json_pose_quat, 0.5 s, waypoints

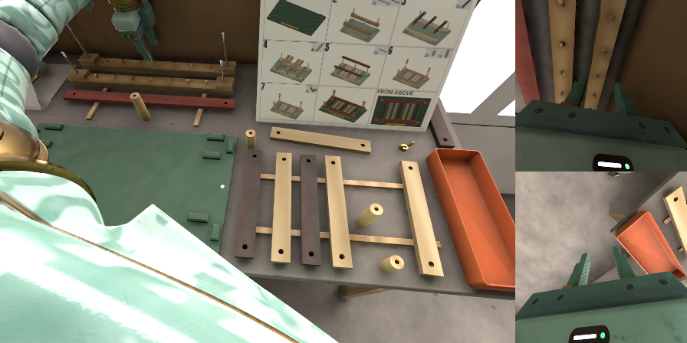R 437 -355 961, 0 0 -100, 0 100 0, 42. L 499 644 892, 14 8 -99, 86 49 16, 49. Base. Head 35 59. Camera 152 39 1284, 42 30 -86, 57 -82 0
{"right": {"position": [0.437, -0.355, 0.961], "rotation": [0.001, 0.000, 1.000, 0.000], "gripper": 0.042}, "left": {"position": [0.499, 0.644, 0.892], "rotation": [0.040, 0.502, 0.861, 0.070], "gripper": 0.049}, "base": [0.000, 0.000, 0.000], "head": [0.612, 1.028]}

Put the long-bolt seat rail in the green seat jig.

{"right": {"position": [0.437, -0.354, 0.961], "rotation": [0.000, 0.000, 1.000, 0.000]}, "left": {"position": [0.504, 0.641, 0.841], "rotation": [0.040, 0.502, 0.861, 0.071]}, "base": [0.000, 0.000, -0.001], "head": [0.610, 1.029]}
